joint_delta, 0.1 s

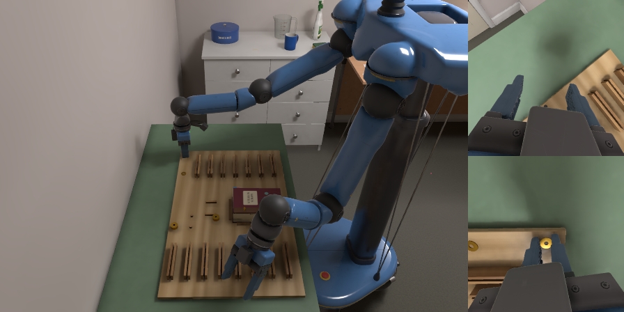R joints -12 57 35 0 -92 2, 707 -82 26, 0 0 -100, 17 -99 0, 19. L joints 42 25 106 0 -98 0, 506 600 126, 40 37 -84, 67 -74 0, 70. Torso joints 580. Base. Camera 525 1143 973, -1 -79 -62, -100 2 0

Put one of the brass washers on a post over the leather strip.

R500492547500462500481 L501500502501499500500 B500500500
